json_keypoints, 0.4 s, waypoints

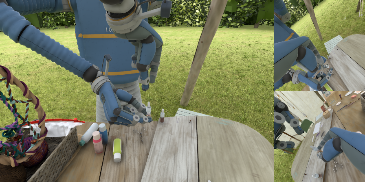R 585 174 124, 3 92 -40, 95 -15 -28, 0, tips 18 60 195, 32 97 200, 11 72 102, -18 68 91. L 592 179 280, -4 2 -100, 89 -45 -4, 15, tips 26 -46 198, 29 -104 200, 11 -70 120, -19 -65 107. Camera 1086 128 491, -89 2 -46, 3 100 -2
{"right": {"points": [581.2, 64.5, 172.0, 575.4, 175.9, 126.5, 594.4, 172.8, 121.0], "thumb": [18.3, 60.1, 195.1], "index": [32.0, 97.1, 199.8], "middle": [10.9, 71.5, 101.7], "ring": [-18.3, 68.3, 90.7]}, "left": {"points": [596.9, 176.2, 399.4, 608.2, 171.4, 278.8, 576.7, 187.0, 280.3], "thumb": [26.4, -45.9, 198.2], "index": [28.7, -104.1, 200.2], "middle": [10.7, -69.9, 119.7], "ring": [-18.5, -64.7, 106.8]}}

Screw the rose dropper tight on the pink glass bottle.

{"right": {"points": [581.0, 65.8, 172.1, 575.1, 177.2, 126.7, 594.0, 174.1, 121.1], "thumb": [30.5, 87.0, 185.8], "index": [35.0, 65.2, 187.0], "middle": [11.0, 71.5, 101.5], "ring": [-18.3, 68.3, 90.6]}, "left": {"points": [597.0, 179.3, 368.0, 608.3, 185.5, 247.4, 575.0, 175.0, 248.8], "thumb": [26.6, -46.1, 198.4], "index": [28.6, -104.2, 200.3], "middle": [10.6, -69.9, 119.8], "ring": [-18.5, -64.7, 106.9]}}
